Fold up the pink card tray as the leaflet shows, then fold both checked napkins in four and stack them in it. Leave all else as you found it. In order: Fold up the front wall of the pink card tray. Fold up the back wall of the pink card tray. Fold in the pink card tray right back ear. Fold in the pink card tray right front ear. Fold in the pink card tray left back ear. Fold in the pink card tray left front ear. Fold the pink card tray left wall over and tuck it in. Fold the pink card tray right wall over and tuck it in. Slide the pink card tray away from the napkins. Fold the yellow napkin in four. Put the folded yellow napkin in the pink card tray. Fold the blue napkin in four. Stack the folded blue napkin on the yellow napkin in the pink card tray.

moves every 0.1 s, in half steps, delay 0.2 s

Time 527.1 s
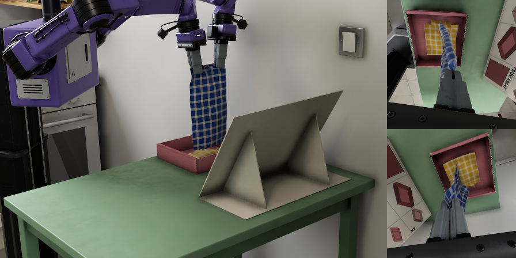C516 R503598730516599496452511587005e433541675 L520596740490598482549489413003e465538808

R521500474497504499500e504512494 L522502470
R521502474497504499500 L523502469499504498500
R520504472499504498500 L524504471497504499500
R517510475499504498500 L521510474497504499500
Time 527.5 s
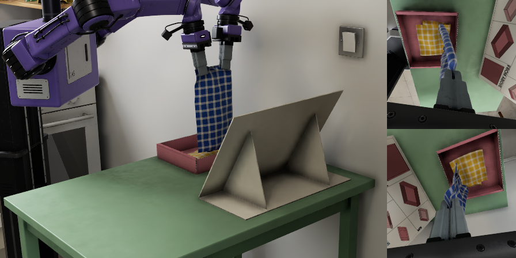C516 R506598726516599494453513587005e434543674 L523596736490598481547487413003e466544801

R514518479 L518518477
R513522483 L515524480
R512524485 L512526485
R509520489 L509522489
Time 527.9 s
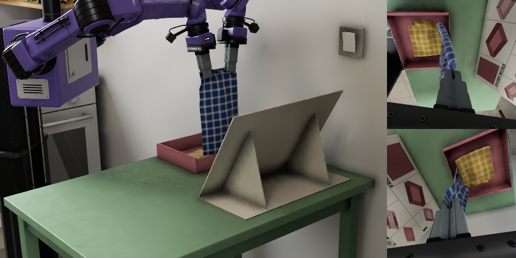C516 R509601722517598493455514588005e434545673 L527598731490597480545486412003e467551794

R504514492 L506514494
hold
hold
hold
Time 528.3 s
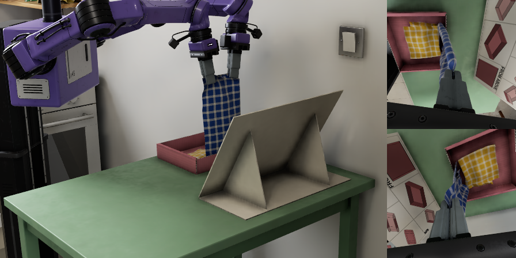C516 R511604720517598493455514588005e435546673 L528602729490597480545486412003e467555791

L500500500
hold
hold
hold
